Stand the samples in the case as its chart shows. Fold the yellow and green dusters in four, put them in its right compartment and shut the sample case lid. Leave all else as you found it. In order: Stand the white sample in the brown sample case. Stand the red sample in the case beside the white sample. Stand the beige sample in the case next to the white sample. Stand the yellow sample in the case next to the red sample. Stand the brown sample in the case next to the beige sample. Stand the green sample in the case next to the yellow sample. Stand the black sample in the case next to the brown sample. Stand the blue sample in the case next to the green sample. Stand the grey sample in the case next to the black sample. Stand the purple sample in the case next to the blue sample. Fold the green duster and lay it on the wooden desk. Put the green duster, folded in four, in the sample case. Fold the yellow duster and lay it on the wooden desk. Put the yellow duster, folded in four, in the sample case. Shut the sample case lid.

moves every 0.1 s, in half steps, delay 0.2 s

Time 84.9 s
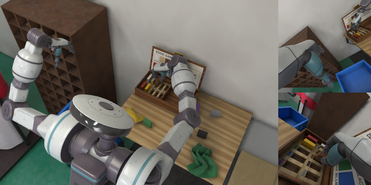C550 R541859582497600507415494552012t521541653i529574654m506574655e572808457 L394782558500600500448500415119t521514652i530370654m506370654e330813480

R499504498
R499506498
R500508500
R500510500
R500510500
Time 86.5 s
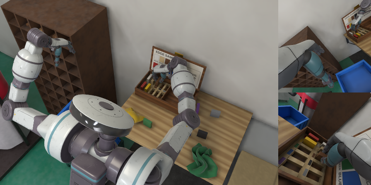C550 R541862582497600507415494552015t521540653i529575655m506575655e571810457 L394782558500600500448500415119t521514652i530370654m506370654e330813480

Rt500499500i500501500m500502500
Rt500497500i500503500m500503500
hold
Rt500499500
hold
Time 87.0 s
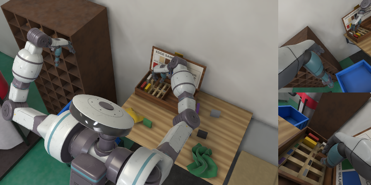C550 R541862582497600507415494552021t521537653i529578655m506578655e571810457 L394782558500600500448500415119t521514652i530370654m506370654e330813480

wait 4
R500486500m500501500
R502468499
R499448493500504500500
R497442481500510500500
R492442465498522501500
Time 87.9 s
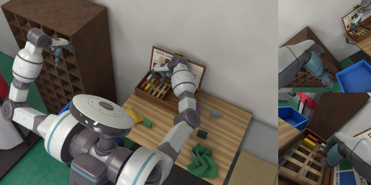C550 R541856581497600507415494553022t521537653i529579655m506579655e573808456 L394782558500600500448500415119t521514652i530370654m506370654e330813480

R491452455498530501500
R490472466498522501500e547506460
R496488485
hold
hold
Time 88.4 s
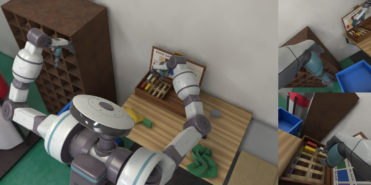C550 R540846574498600507425494566022t521537653i529579655m506580655e584809447 L394782558500600500448500415119t521514652i530370654m506370654e330813480

hold
hold
hold
hold
R500500500
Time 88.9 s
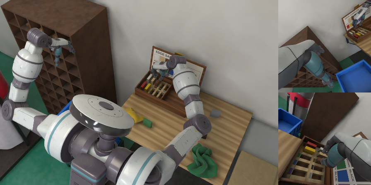C550 R540847574498600506425494566022t521537653i529579655m506580655e584809447 L394782558500600500448500415119t521514652i530370654m506370654e330813480

hold
hold
hold
R492488475500514500500t500497500i500503499m500503499
R486480449498530501500t500493500i500507499m500506499
R483482430498538501500t501490500i500510500m500509500
